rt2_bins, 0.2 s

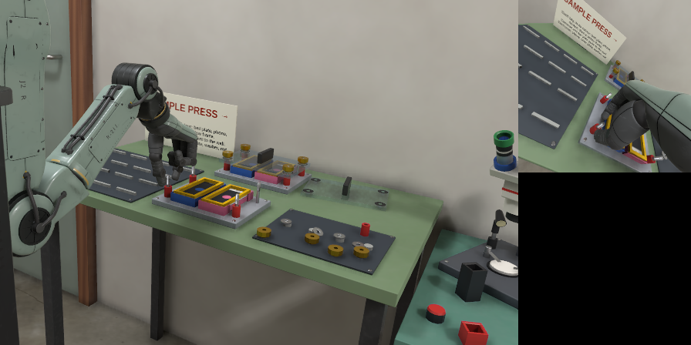R 467 -41 59, 3 0 -100, 97 -23 2, 12, tips 19 34 149, 21 79 150, 8 52 87, -13 48 79. Camera -491 -542 431, 91 27 -31, 31 -95 8

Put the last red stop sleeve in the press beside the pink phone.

0 129 120 146 128 128 128 227 128 128 128 128 128 128 128 129 128 128 128 128
